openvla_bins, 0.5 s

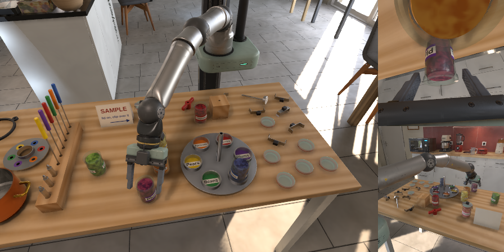R -132 179 667, -11 99 9, 98 12 -15, 79. Base. Camera 667, -2 -71 -70

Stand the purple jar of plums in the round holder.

128 130 130 128 128 128 108 128 128 128
